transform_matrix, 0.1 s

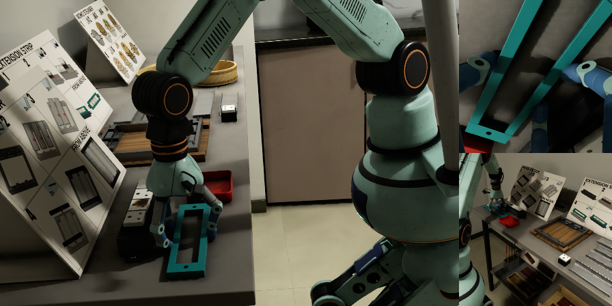R 408 348 15, -1 0 -100, 100 0 -1, 61, tips 0 -48 147, 26 21 145, -26 21 145. Base. Camera 272 1210 510, 4 -93 -38, -100 -1 -9
matrix: -0.003 1.000 -0.009 0.408 1.000 0.003 -0.003 0.348 -0.003 -0.009 -1.000 0.015; gripper: 0.061; thumb: 0.000 -0.048 0.147; index: 0.026 0.021 0.145; middle: -0.026 0.021 0.145
base: 0.000 0.000 0.000

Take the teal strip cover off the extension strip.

matrix: -0.003 1.000 -0.008 0.408 1.000 0.003 -0.003 0.348 -0.003 -0.009 -1.000 0.015; gripper: 0.048; thumb: 0.000 -0.047 0.147; index: 0.026 0.020 0.145; middle: -0.026 0.020 0.145
